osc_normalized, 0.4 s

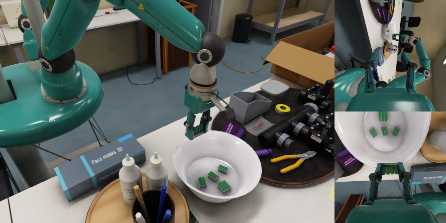R 289 -625 869, 0 3 -100, -100 2 0, 37. L 417 -173 1077, -7 -87 -49, -4 -49 87, 57. Camera -48 -964 1295, 46 65 -61, 82 -57 0

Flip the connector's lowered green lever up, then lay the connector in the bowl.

[0.078, -0.160, -0.492, -0.028, -0.001, 0.015, 0.43, 0.000, 0.000, 0.000, 0.000, 0.000, 0.000, -0.20]
